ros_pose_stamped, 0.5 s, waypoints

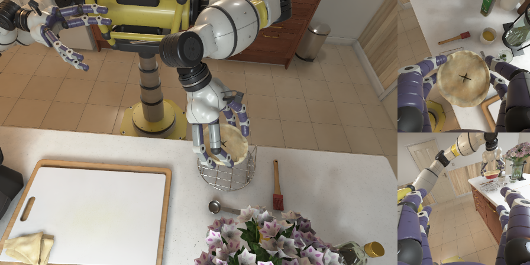R 442 -117 265, 21 97 -7, 95 -22 -24, 202, tips 29 -117 235, 29 116 235, -29 116 235, -29 -116 235. L 858 399 203, 27 50 -83, 89 -46 1, 106, tips 29 72 236, 29 -60 236, -29 -85 235, -29 85 235. Camera 1277 244 866, -57 7 -82, 0 100 8
right_pose: {position: {x: 0.4417, y: -0.1173, z: 0.2653}, orientation: {x: -0.620, y: -0.388, z: -0.477, w: 0.488}}
right_gripper: {position: 0.2017}
right_thumb: {thumb_x: 0.0295, thumb_y: -0.1166, thumb_z: 0.2346}
right_index: {index_x: 0.0295, index_y: 0.1164, index_z: 0.2347}
right_middle: {middle_x: -0.0295, middle_y: 0.1164, middle_z: 0.2347}
right_ring: {ring_x: -0.0295, ring_y: -0.1164, ring_z: 0.2347}
left_pose: {position: {x: 0.8577, y: 0.3985, z: 0.2032}, orientation: {x: -0.816, y: -0.497, z: -0.256, w: 0.148}}
left_gripper: {position: 0.1062}
left_thumb: {thumb_x: 0.0295, thumb_y: 0.0720, thumb_z: 0.2361}
left_index: {index_x: 0.0295, index_y: -0.0598, index_z: 0.2358}
left_middle: {middle_x: -0.0295, middle_y: -0.0852, middle_z: 0.2354}
left_ring: {ring_x: -0.0295, ring_y: 0.0849, ring_z: 0.2352}

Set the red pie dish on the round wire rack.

right_pose: {position: {x: 0.4414, y: -0.1173, z: 0.2654}, orientation: {x: -0.620, y: -0.388, z: -0.477, w: 0.488}}
left_pose: {position: {x: 0.8411, y: 0.4393, z: 0.1962}, orientation: {x: -0.799, y: -0.525, z: -0.244, w: 0.160}}
left_gripper: {position: 0.1005}
left_thumb: {thumb_x: 0.0295, thumb_y: 0.0715, thumb_z: 0.2363}
left_index: {index_x: 0.0295, index_y: -0.0589, index_z: 0.2353}
left_middle: {middle_x: -0.0295, middle_y: -0.0579, middle_z: 0.2352}
left_ring: {ring_x: -0.0295, ring_y: 0.0576, ring_z: 0.2351}
